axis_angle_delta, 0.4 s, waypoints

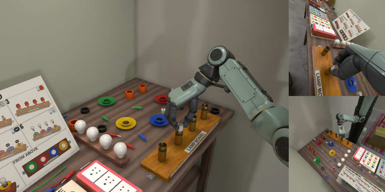R 401 -195 959, 0 0 -100, 87 49 0, 13, tips 20 41 149, 31 74 150, 9 72 150, -14 52 67. Base. Camera 304 496 1447, 28 -83 -48, -94 -33 1

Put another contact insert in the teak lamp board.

position: 0.0 0.1 -0.9; gripper: 0.0; thumb: 0.1 1.0 -0.2; index: -0.1 -0.5 -0.1; middle: 0.0 -0.6 -0.2; ring: 0.0 0.0 0.0
base: 0.0 0.0 0.0
